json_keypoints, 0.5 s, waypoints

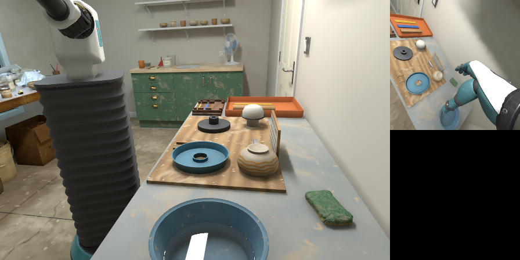R 324 -592 552, -3 -2 -100, 99 11 -3, 96, tips 15 -12 123, 21 106 124, 4 106 125, -13 107 122, -28 104 102. Base. Camera 234 -1232 412, 18 91 -36, 98 -21 -5
{"arm": {"points": [327.2, -589.7, 671.8, 266.4, -598.3, 553.5, 381.6, -585.0, 550.2], "thumb": [14.9, -12.0, 123.1], "index": [21.1, 105.6, 124.2], "middle": [3.9, 106.3, 125.3], "ring": [-12.6, 106.7, 121.6], "little": [-28.1, 104.4, 102.2]}, "base": [0.0, 0.0, 0.000]}

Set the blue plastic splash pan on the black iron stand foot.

{"arm": {"points": [384.0, -591.4, 501.9, 326.1, -627.7, 387.5, 425.3, -568.6, 377.2]}}
